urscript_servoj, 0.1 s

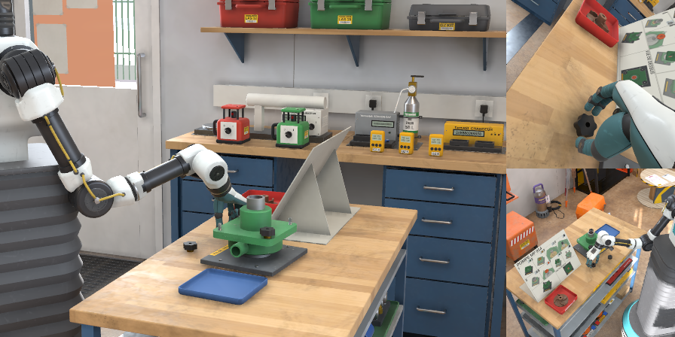R joints 19 0 90 17 -77 -29, 524 -186 27, 0 0 -100, 86 50 0, 43, tips 15 18 124, 24 76 125, 6 76 125, -10 40 66, -21 39 59. Torso joints 461. Base. Camera -395 -1956 615, 48 85 -20, 87 -49 1
servoj([0.3257, -0.0035, 1.5779, 0.3014, -1.3437, -0.5137])
rq_move(142)
set_thumb([0.015, 0.018, 0.124])
set_index([0.024, 0.076, 0.125])
set_middle([0.006, 0.076, 0.125])
set_ring([-0.010, 0.040, 0.066])
set_little([-0.021, 0.039, 0.059])
set_torso([0.461])
set_base([0.000, 0.000, 0.0000])

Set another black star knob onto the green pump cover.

servoj([0.3210, -0.0024, 1.5680, 0.3028, -1.3284, -0.5179])
rq_move(141)
set_index([0.023, 0.076, 0.125])
set_little([-0.021, 0.039, 0.060])
set_base([0.000, 0.000, -0.0004])
